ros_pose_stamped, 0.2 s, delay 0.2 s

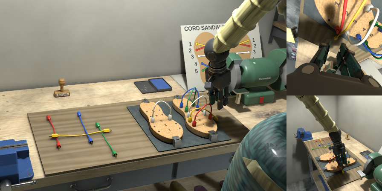R 662 -493 955, 3 -31 -95, 100 -1 3, 28. Camera -191 627 1652, 67 -58 -46, -62 -78 8
pose: {position: {x: 0.6621, y: -0.4929, z: 0.9546}, orientation: {x: 0.702, y: 0.694, z: -0.102, w: 0.123}}
gripper: {position: 0.0282}

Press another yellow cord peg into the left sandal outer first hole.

pose: {position: {x: 0.6630, y: -0.4985, z: 0.9337}, orientation: {x: 0.702, y: 0.694, z: -0.102, w: 0.123}}
gripper: {position: 0.0232}
